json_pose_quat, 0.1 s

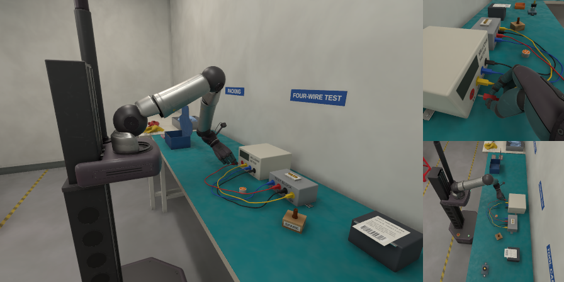R 553 105 45, 60 -4 -80, -7 -100 0, 0, tips 16 37 124, 17 58 125, 6 45 63, -10 43 56, -22 42 51. Base. Camera 46 -779 444, 38 89 -27, 92 -39 1
{"arm": {"position": [0.553, 0.105, 0.045], "rotation": [0.010, 0.949, -0.034, 0.314], "gripper": 0.000, "thumb": [0.016, 0.037, 0.124], "index": [0.017, 0.058, 0.125], "middle": [0.006, 0.045, 0.063], "ring": [-0.010, 0.043, 0.056], "little": [-0.022, 0.042, 0.051]}, "base": [0.000, 0.000, 0.000]}

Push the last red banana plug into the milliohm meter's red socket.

{"arm": {"position": [0.558, 0.106, 0.045], "rotation": [0.010, 0.950, -0.030, 0.310], "thumb": [0.019, 0.055, 0.117], "index": [0.019, 0.040, 0.117]}, "base": [0.000, 0.000, 0.001]}
